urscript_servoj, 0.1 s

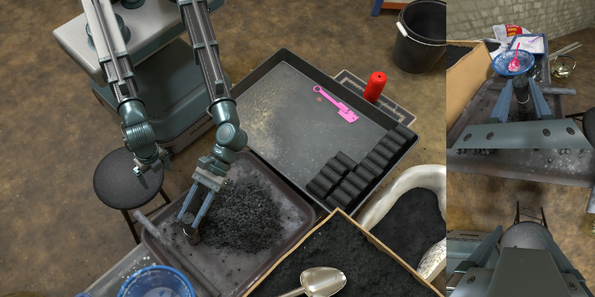R joints 22 56 56 0 -90 -22, 524 -364 472, 0 0 -100, 0 -100 0, 80. L joints -30 164 177 56 -51 112, 748 -405 607, 22 -87 -43, -97 -25 0, 33. Torso joints 222. Camera 1102 -563 1590, -39 32 -86, 68 73 -4
servoj([0.3884, 0.056, 0.056, -0.0007, -1.5710, -0.3879]) # right
rq_move(0) # right
servoj([-0.5176, 0.164, 0.177, 0.9804, -0.8929, 1.9635]) # left
rq_move(151) # left
set_torso([0.222])

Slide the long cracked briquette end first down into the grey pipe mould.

servoj([-0.5206, 0.165, 0.179, 0.9565, -0.8967, 1.9942]) # left
rq_move(169) # left
